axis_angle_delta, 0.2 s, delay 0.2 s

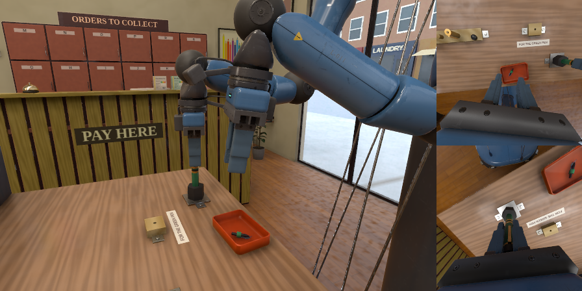R 515 -50 109, 0 0 -100, -3 100 0, 18. L 443 150 172, 15 -3 -99, 4 -100 4, 33. Base. Camera 501 550 309, -7 -96 -26, -100 8 -1

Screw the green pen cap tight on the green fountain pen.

right position: 0.1 0.0 -0.2; rotation: 0.00 0.00 -1.00 51.9; gripper: 0.0
left position: 0.1 0.0 0.0
base: 0.0 0.0 0.0
